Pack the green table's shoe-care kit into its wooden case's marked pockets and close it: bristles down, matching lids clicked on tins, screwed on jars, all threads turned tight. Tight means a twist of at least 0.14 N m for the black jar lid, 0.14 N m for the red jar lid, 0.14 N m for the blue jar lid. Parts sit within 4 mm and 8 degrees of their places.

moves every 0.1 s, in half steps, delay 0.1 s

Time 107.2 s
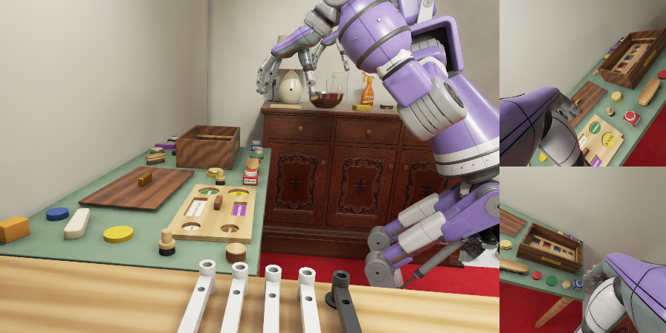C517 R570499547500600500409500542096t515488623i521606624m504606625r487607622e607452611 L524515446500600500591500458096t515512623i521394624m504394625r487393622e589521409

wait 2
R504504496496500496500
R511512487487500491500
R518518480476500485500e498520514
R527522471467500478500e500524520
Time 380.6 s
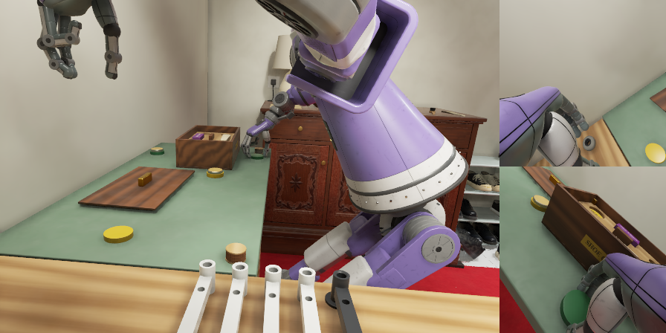C517 R511579560500600500404500474048t515514624i524577625m506576625r490540563e591491547 L443507371500600500599500490045t515491625i521429627m504433626r490460566e514487315

R498414498
R490400499r500500497
R468402500498502500500
R442416502498506500500
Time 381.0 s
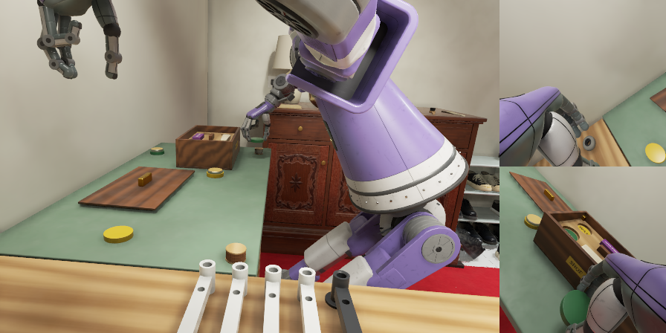C517 R509563560500600501403500474047t515514625i524577625m506576625r490540559e594485544 L443507371500600500599500490045t515491625i521429627m504433626r490460566e514487315

R414444504500510500500r500501498
R398470503500514498500e427488549
R390488503500514500500
R388496503500514502500r500501499
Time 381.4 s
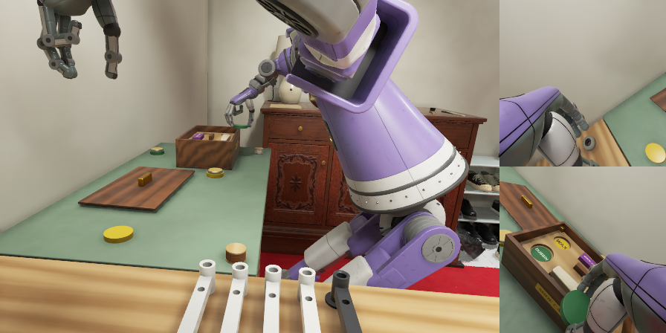C517 R488552561500600500402500483047t515514625i524577625m506576625r490541557e580480553 L443507371500600500599500490045t515491625i521429627m504433626r490460566e514487315

R390500503500514502500
R392500503500514502500
R396500503502518502500
R402500504502524500500
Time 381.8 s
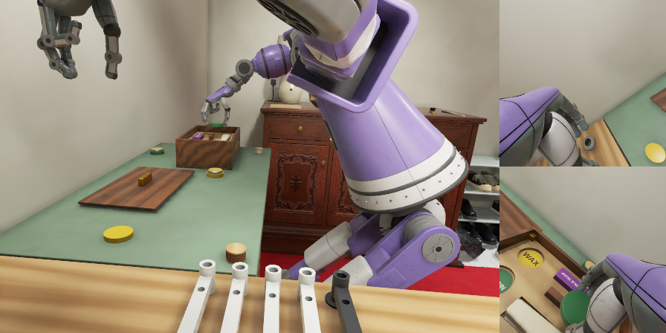C517 R469552561500600499400500491047t515514625i524577625m506576625r490542556e566483560 L443507371500600500599500490045t515491625i521429627m504433626r490460566e514487315

R410500504502532500500
R420500503502536502500
R422500503502538502500
R424500505502538502500
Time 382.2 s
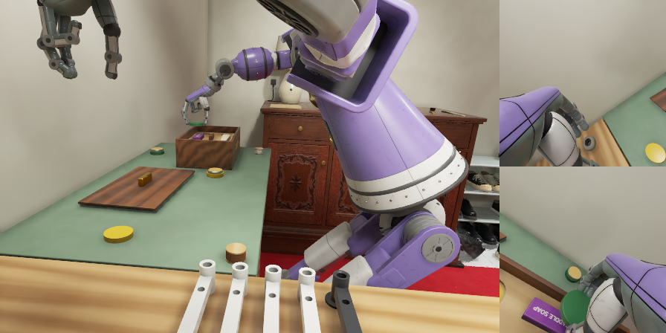C517 R450552562500600500401500514047t515514625i524577625m506576625r490542556e550491564 L443507371500600500599500490045t515491625i521429627m504433626r490460566e514487315

R424500505502538500500
R424500503502538500500
R424500503502538500500
R428504505502538500500e419528481
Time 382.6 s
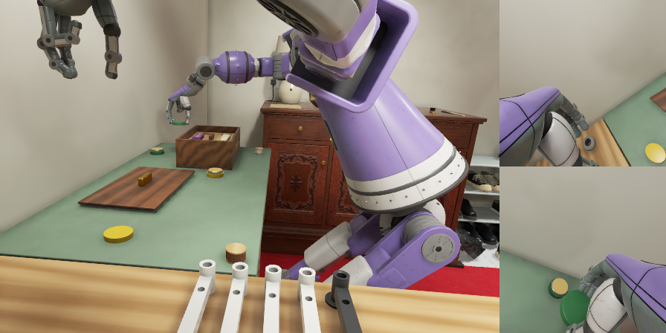C517 R434552563500600499409501541047t515514625i524577625m506576625r490542556e534500563 L443507371500600500599500490045t515491625i521429627m504433626r490460566e514487315

R434508504502538502500
R440514504504538502500
R450524501502534500500
R462530503502524500500
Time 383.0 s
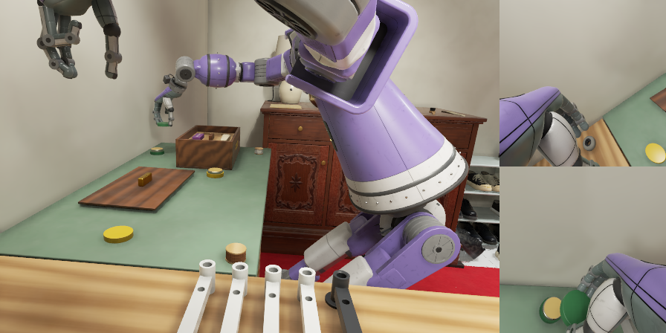C517 R420555563500600499425500566047t515514625i524577625m506576625r490542556e514507558 L443507371500600500599500490045t515491625i521429627m504433626r490460566e513487315

R470540502502514500500
R474548504
R482554501
R490558501
